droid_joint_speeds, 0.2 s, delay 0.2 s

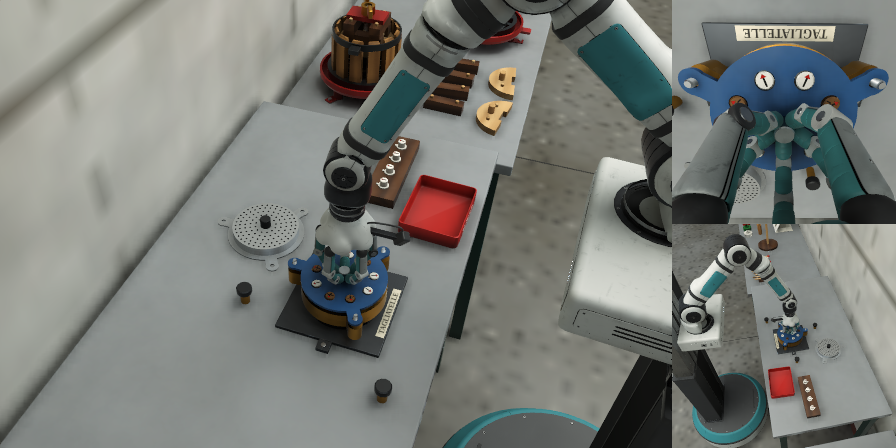R joints -11 40 113 0 27 -29, 529 91 89, 0 0 -100, 77 64 0, 16, tips 0 -15 145, 15 -5 146, 10 13 146, -10 13 146, -15 -5 145. Torso joints 833. Base. Camera 230 870 1010, 27 -67 -69, -92 -39 2

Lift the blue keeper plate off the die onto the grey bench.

[-0.15, -0.21, 0.01, 0.00, 0.20, 0.15, 0.99, 0.000, 0.000, 0.000, 0.000, 0.000, 0.000, 0.000, 0.000, 0.000, 0.000, 0.000, 0.000, 0.000, 0.000, 0.000, 0.000, 0.000, 0.000, 0.00]
